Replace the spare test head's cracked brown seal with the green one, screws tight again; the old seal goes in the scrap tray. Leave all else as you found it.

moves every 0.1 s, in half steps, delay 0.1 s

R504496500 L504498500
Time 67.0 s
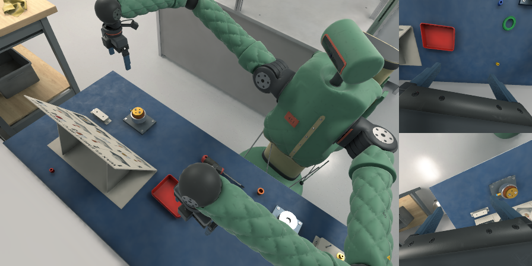C556 R428678452500600500568500427110e503653550 L507673295500600500568500427110e615668252

E510508
E534527
E563549
E581562
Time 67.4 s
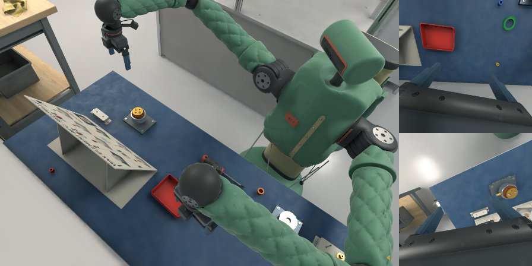C556 R428677452500600500568500427110e503652550 L507674295500600500568500427110e615668251

E577560
E553541
hold
hold
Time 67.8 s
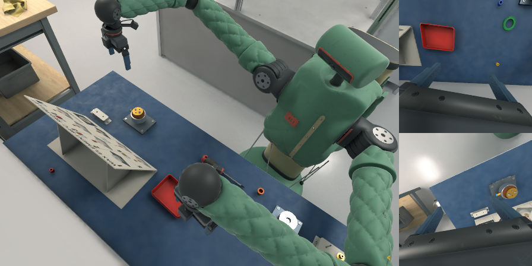C556 R428677452500600500568500427110e503652550 L507674295500600500568500427110e615668251

hold
L503496499
hold
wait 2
B500495500
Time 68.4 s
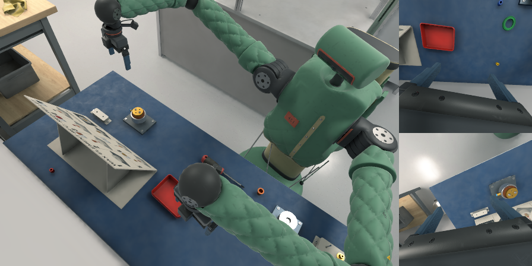C556 R428677452500600500568500427110e503652550 L507673295500600500568500427110e615668252

B500486500
B500476500
B500468500
B500461500
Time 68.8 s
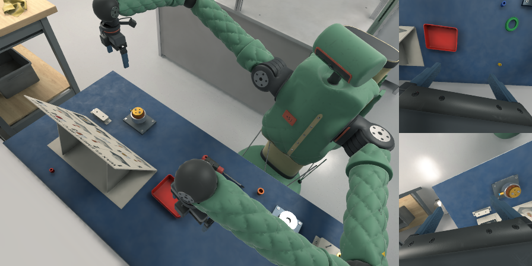C556 R425677456500600500568500427110e499653554 L504673298500600500568500427110e610668256

B500456500
B500453500
B500453500
B500456499
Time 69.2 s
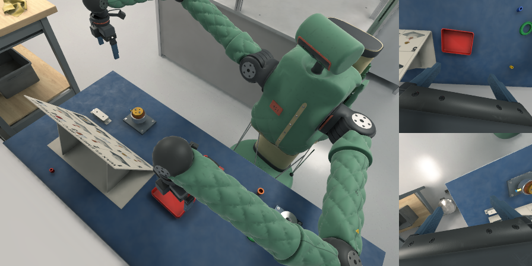C556 R412677470500600500568500427110e487653567 L491673312500600500568500427110e598668269

B500461499
B500466500
B500475500
B500484499
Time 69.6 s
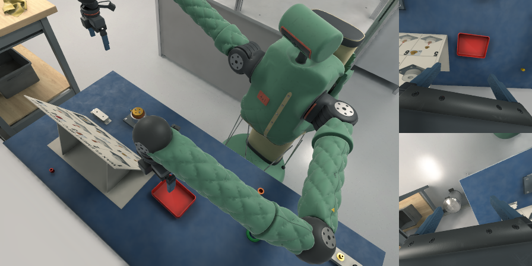C556 R400678482500600500568500427110e476652579 L479673325501600500568500427110e587668281

hold
hold
hold
hold
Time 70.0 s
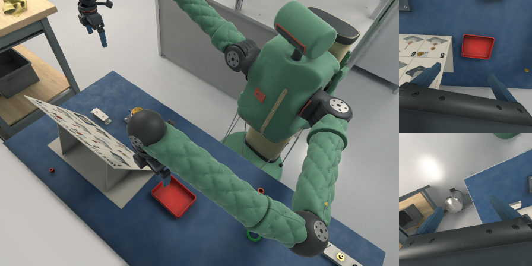C556 R398677485500600500568500427110e473652583 L477673327500600500568500427110e585668284

hold
R513496493498504499460 L510502508500492500465e502488501
R528490479497510496460 L524506511500482500500e522470494
R546484462494516494460 L540512518500470500500e538456489
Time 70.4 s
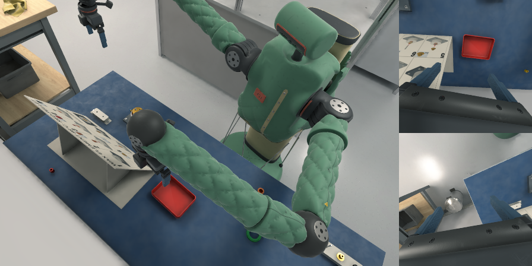C556 R398678485501600500567499426110e473652583 L477674328501600500570500428110e585667284

R561484447493524492500 L554520527499456502500e552440488
R573482433491530488471 L564526537502444501500e562426491
R585480421488536484500 L573530542502436501500e562438491
R589480417489538483500 L576534544502432501500e551468490
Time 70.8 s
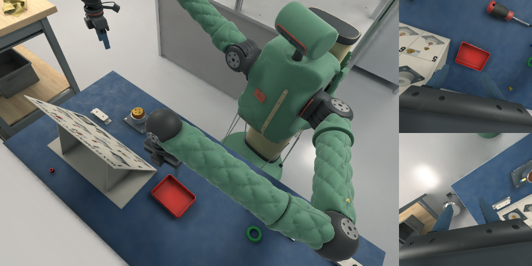C556 R410675473506600494554492416058e474646581 L487679334500600500588500453075e598654281

R590478415490538481500 L576536544502432501500e541492488
R592478411491538479500 L578536545502430501500e539498487
R592476411491538479500 L580534546501430498500e535498490
R590476415491538479500 L578534545501432498500e534496492
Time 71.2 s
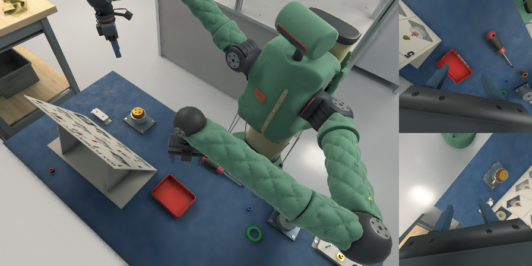C556 R429671455516597485527481406058e475635576 L503687343500600500600500502075e610648278

R593478414492538477500 L577534547500432500500e533494493
R593476414493536476500 L578534545502432501500e533494493
R593476414493536476500 L576534544502432501500e531494494
R594476412496536475500 L570530539502438501500e524506493
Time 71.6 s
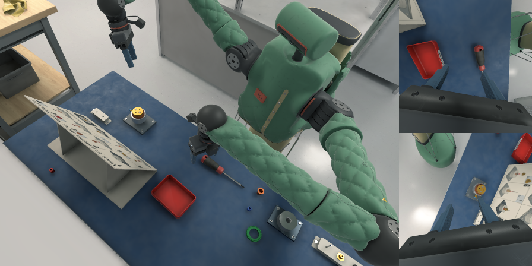C556 R447667437525593475497474403058e477623570 L519695353500600500587500550075e619646276

R592476411497536473500 L559526535500448500500e514516492
R589476412497534473500e481476451 L540518522501464498500
R588476414497534473500e460506453 L525510516501476498500
R587478418498532471500e451516452 L513502509
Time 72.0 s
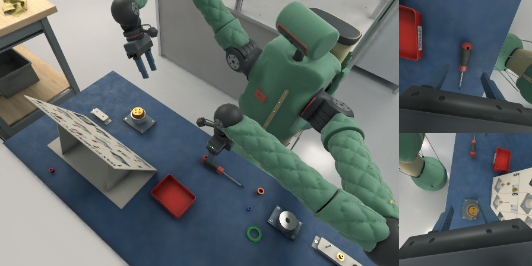C556 R467662418534587465467476409058e477613561 L531701359500600500561500579075e624647275

R590476415499532470500e443522446
R593476414499532470500e444522440
R589476417500530470500e449518435
R583476425500526470500e453516435 L503498499
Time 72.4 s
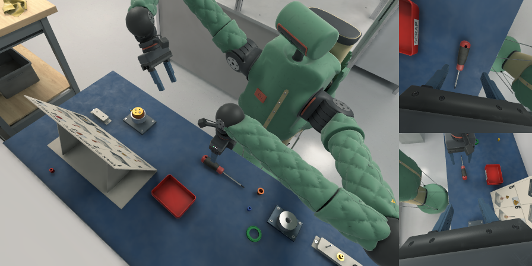C556 R485658400542579456443486419058e468616551 L532701361500600500558500582075e624646275

R569480437500522475500e458518443
R547484455499516481500e465518456
R532488472500510488500e479508468
R517492486
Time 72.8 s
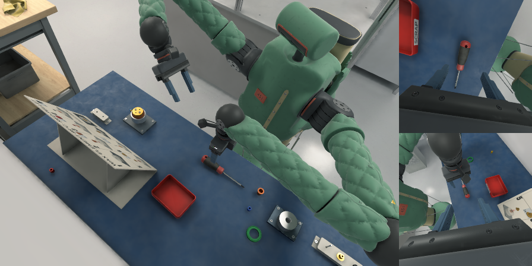C556 R499655387548572450429498430058e461618540 L532702360500600500558500582075e624646275

hold
R504496500498500499500
hold
hold
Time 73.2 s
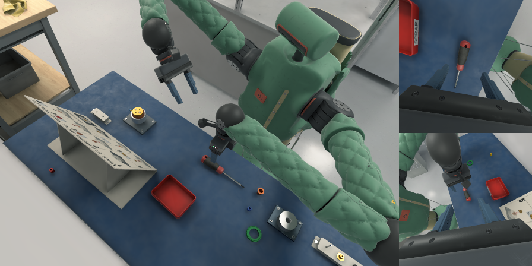C556 R501654385549571449427500431058e460618539 L532701361500600500558500582075e624646275

hold
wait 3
R504494500 L504496500
L506496501
hold
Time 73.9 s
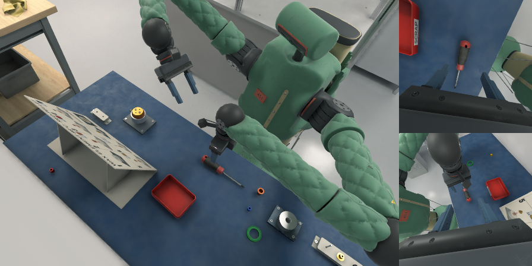C556 R501654385549571449427500431058e460618539 L533701361500600500558500582075e624646275

R504498500
hold
L502498501500498500483
L504504497
L506512494
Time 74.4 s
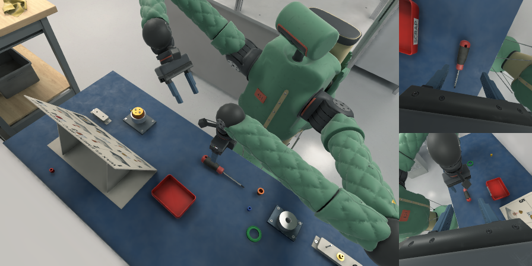C556 R501654385549571449427500431058e460618539 L533701361500600500557500582063e624646275

L509526487499502502500
L512536482
L514546478500502500500
L515552481
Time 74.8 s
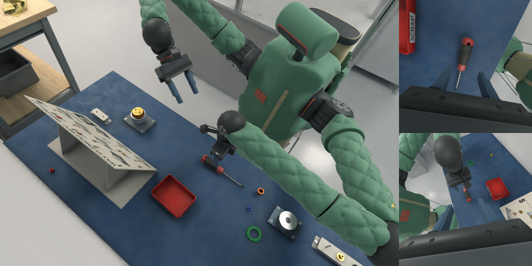C556 R501654385549571449427500431058e460618539 L534708358500600499558501582058e627650273

L511550483500502500500e514534487
L509544489e510528490
L506538494e501524494
L504530497
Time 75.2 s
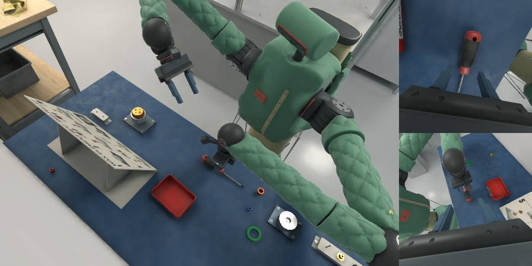C556 R501654385549571449427500431058e460618539 L536719355500600500559500581058e629656271

L503524499
L502520501
L502514501
L504508500
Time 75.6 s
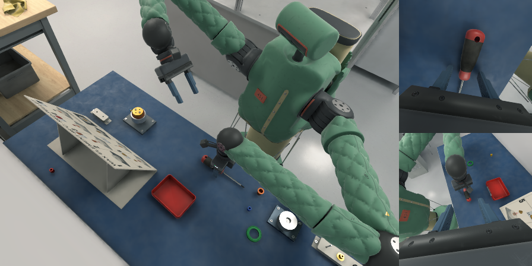C556 R501654385549571449427500431058e460618539 L536724354500600500559500581058e629659271

hold
L502498501
L500498500502500501460
L502498501502500501460
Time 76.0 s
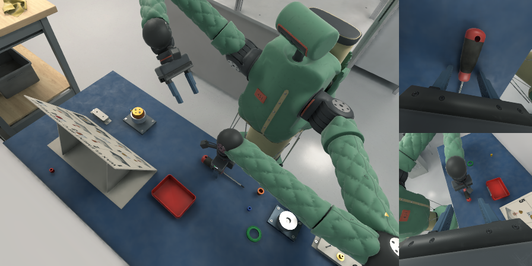C556 R501654385549571449427500431058e460618539 L536725354500600500559500581058e629660270

L503498499500500500460
hold
L502498501499500502465
hold
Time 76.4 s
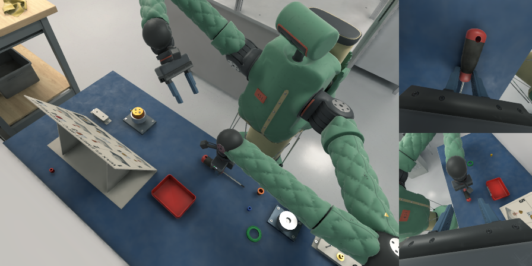C556 R501654385549571449427500431058e460618539 L536725354500600500559500581027e629660270

L503498499500500500500
hold
hold
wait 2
L502492501
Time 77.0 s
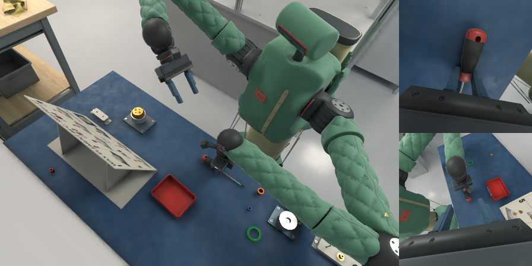C556 R501654385549571449427500431058e460618539 L536725354500600500559500581027e629661270

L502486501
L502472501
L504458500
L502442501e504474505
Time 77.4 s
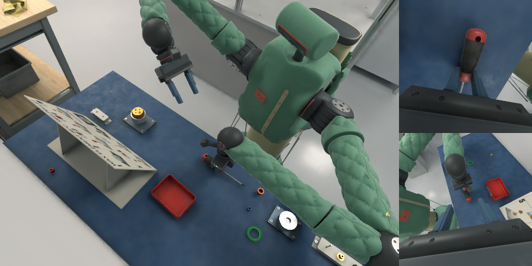C556 R501654385549571449427500431058e460618539 L536722354500600500559500581027e629659271

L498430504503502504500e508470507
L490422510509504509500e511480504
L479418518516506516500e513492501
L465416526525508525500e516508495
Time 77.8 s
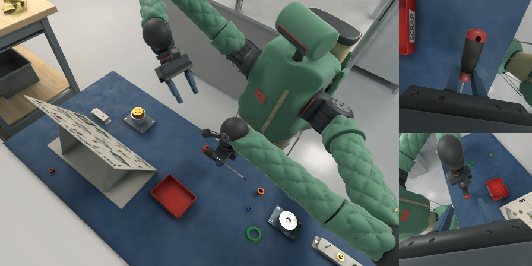C556 R501654385549570449427500431058e460618539 L534707356495600504560500580026e632653272

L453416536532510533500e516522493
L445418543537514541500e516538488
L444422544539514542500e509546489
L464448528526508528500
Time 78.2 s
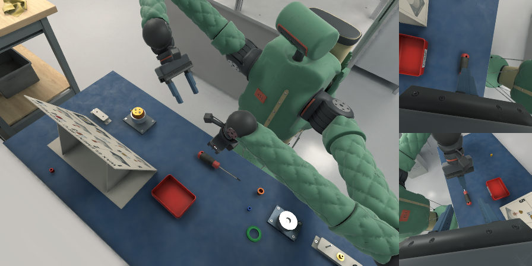C556 R501654385549571449427500431058e460618539 L523689364472592528568498574000e635655271

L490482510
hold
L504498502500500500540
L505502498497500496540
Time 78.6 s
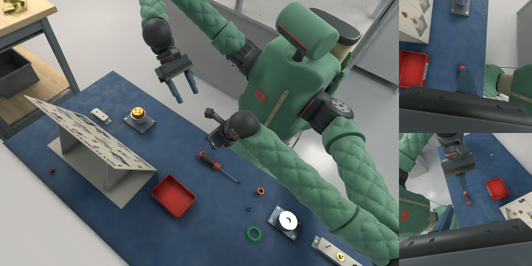C556 R501654385549571449427500431058e460618539 L520685366466587536569498572000e636659270

L506508497494498494540
L510516494489496487540
L516526493481494480540
L519536490476490473534
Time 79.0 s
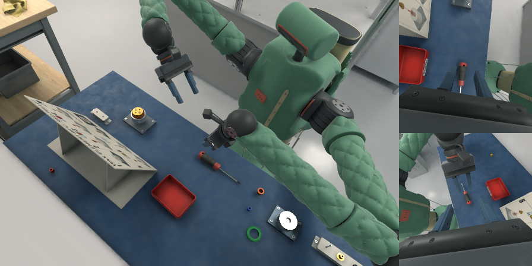C556 R501654385549571449427500431058e460618539 L521688365472591529568497574051e634657270

L523540487472488468500
L523538487471490470500e451462519
L520534488473492474500e456466517
L517524489479494479500
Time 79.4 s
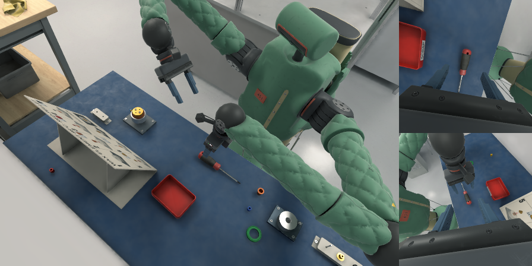C556 R501654385549571449427500431058e460618539 L525697363491599509561499579075e625649274

L513516493487494486500
L509508496492496493500
hold
hold
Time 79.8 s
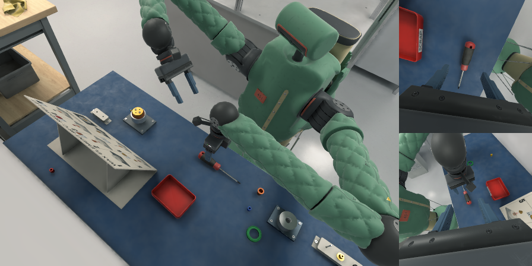C556 R501654385549571449427500431058e460618539 L527700361500600500559500581075e620645276

hold
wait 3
L505506498500500500483
L509516496
L515528494
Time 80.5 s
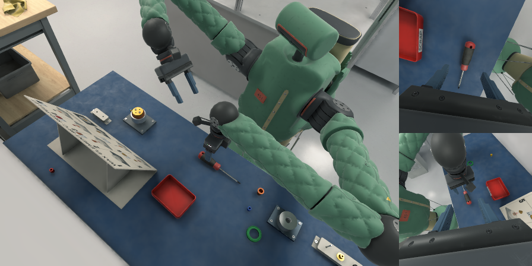C556 R501654385549571449427500431058e460618539 L527701361500600500559500581075e620645276

L518540492
L519550490500502500500
L519554490e511532488
L516550493
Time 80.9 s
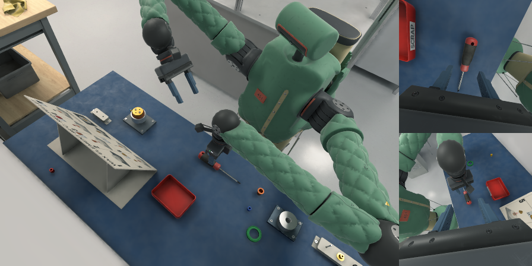C556 R501654385549571449427500431058e460618539 L530710360500600500559500581058e622650274

L514546496
L508538498
L504530497
L503524499
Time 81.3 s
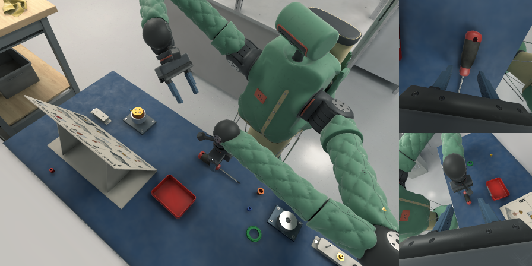C556 R501654385549571449427500431058e460618539 L533720359500600500559500580058e624655272

L504520500
L504514500
L502508501
hold
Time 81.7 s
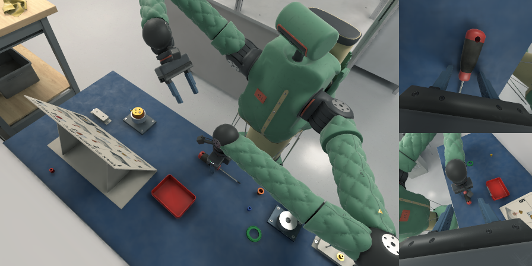C556 R501654385549571449427500431058e460618539 L533725358500600500559500580058e623658272

hold
L503496499500500500460
L503498499500500500460
L503498499500500500460
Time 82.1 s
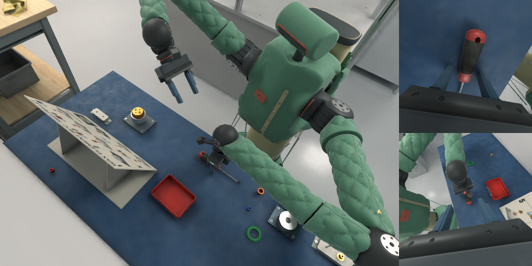C556 R501654385549571449427500431058e460618539 L533725358500600500559500580058e623659272

L503498499500500500460
L502496501500500500473
hold
hold
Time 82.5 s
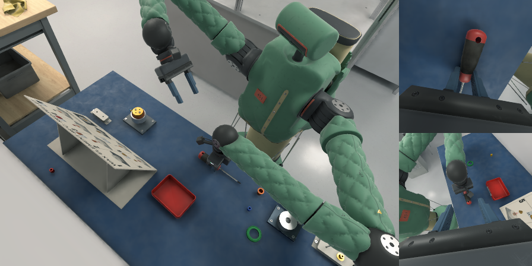C556 R501654385549571449427500431058e460618539 L533726358500600500559500580027e623659272

L504498500
hold
hold
hold
L502492501
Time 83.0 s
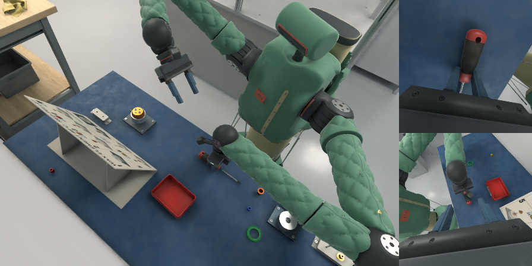C556 R501654385549571449427500431058e460618539 L533726358500600500559500580027e623659272

L502484501
L503472499e504486502
L503460499e505480503
L502444501502500501500e507478504
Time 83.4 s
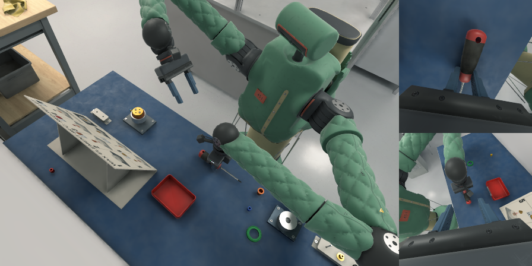C556 R501654385549571449427500431058e460618539 L533722358500600500559500580027e623657272

L498430504503502504500e510478503
L490422506509504509500e515486502
L482418513516506516500e522494498
L471418520525508525500e526510494
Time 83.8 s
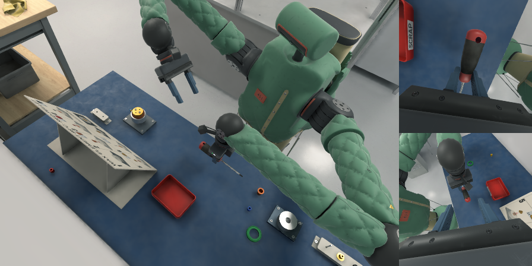C556 R501654385549570449427500431058e460618539 L531707360496600505561499579027e626651273

L462416527532510533500e529526489
L455416532537512541500e528542486
L451414535539514545500e524550486
L456426530535512540500
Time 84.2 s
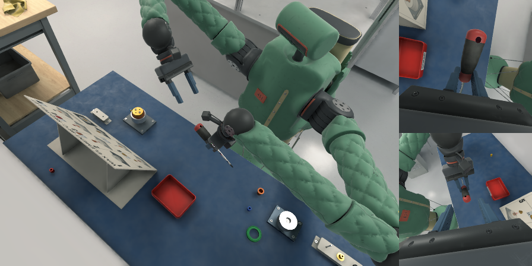C556 R501654385549571449427500431058e460618539 L522689366472592528568498574027e633654271

L464438524529508534500
L474452518522506526500
L484468512515504518500
L494484506
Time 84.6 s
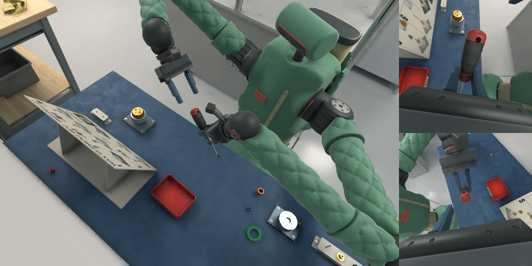C556 R501654385549571449427500431058e460618539 L515678370456577547572499569027e635662269

L499494502503500504500
hold
hold
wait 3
R506502497
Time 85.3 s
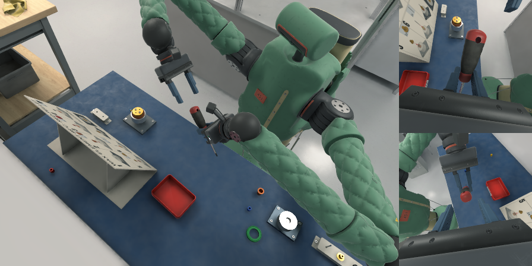C556 R501654385549571449427500431058e460618539 L514677371454575548573500569027e635664269

R510508490
R517518482
R522526476
R530536471
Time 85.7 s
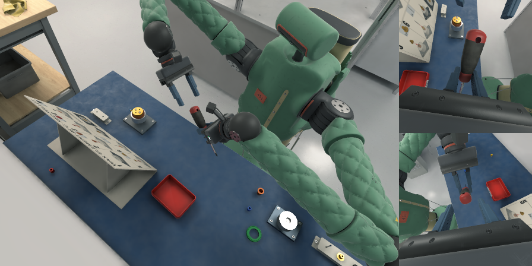C556 R502656383549570449427500431058e460617537 L514677371454575548572500569027e635664269

R534540466e480500445
R534542466e470512442
R531540469e475508445
R526530478500500500500e487498457
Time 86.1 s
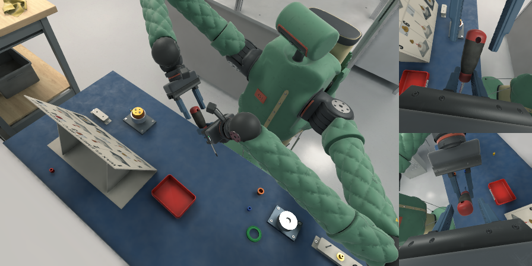C556 R509665376549571449428500431058e457616528 L514677371454575548572500569027e635664269

R520522484e493496462
R515512490e494498474
R510506494e493502480
R505502498
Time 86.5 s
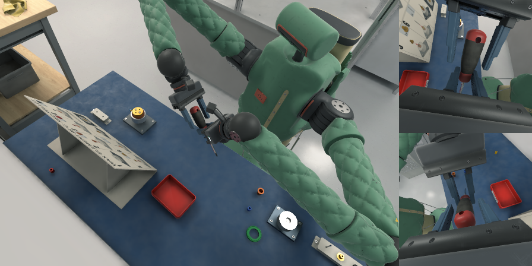C556 R512671372549571449428500431058e456615522 L514677371454575548573500569027e635664269

hold
R502498501500500500460
R502498501500500500460
R502498501500500500460
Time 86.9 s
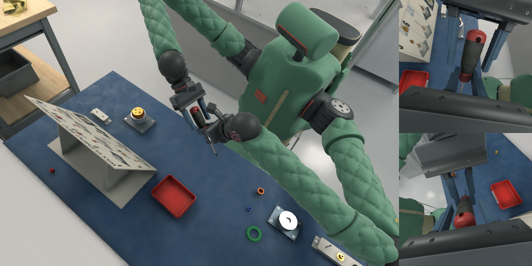C556 R513672372549571449428500431058e455615521 L514677371454575548573500569027e635664269

R502496501500500500460
hold
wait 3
L504498502500500500531
hold
